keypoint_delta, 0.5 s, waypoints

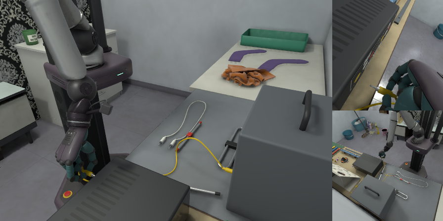R -224 480 458, 24 97 -2, -49 10 -87, 1, tips 18 35 106, 19 57 107, 6 45 63, -10 43 56, -22 42 51. Base. Camera 522, -1 52 86, 100 2 0

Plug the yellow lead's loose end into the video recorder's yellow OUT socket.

R512503494496500494499499502t500504498i501496498m500499500r500500500l500500500 B500500500
